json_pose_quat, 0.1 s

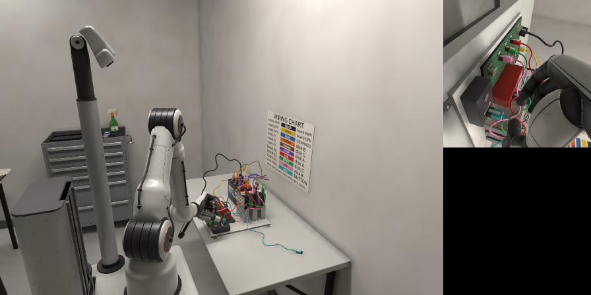R 439 423 96, 88 -1 -47, 2 100 1, 13, tips 24 42 155, 25 92 157, 9 62 105, -14 57 93, -31 56 83. Base. Camera 17 -703 814, 34 89 -29, 93 -36 -1
{"arm": {"position": [0.439, 0.423, 0.096], "rotation": [0.515, 0.013, 0.857, -0.001], "gripper": 0.013, "thumb": [0.024, 0.042, 0.155], "index": [0.025, 0.092, 0.157], "middle": [0.009, 0.062, 0.105], "ring": [-0.014, 0.057, 0.093], "little": [-0.031, 0.056, 0.083]}, "base": [0.000, 0.000, 0.000]}

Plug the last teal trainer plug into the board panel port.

{"arm": {"position": [0.444, 0.418, 0.125], "rotation": [0.495, 0.053, 0.867, 0.024], "gripper": 0.015, "thumb": [0.024, 0.041, 0.155], "index": [0.024, 0.093, 0.157], "middle": [0.008, 0.062, 0.105], "ring": [-0.014, 0.057, 0.094], "little": [-0.030, 0.055, 0.084]}}
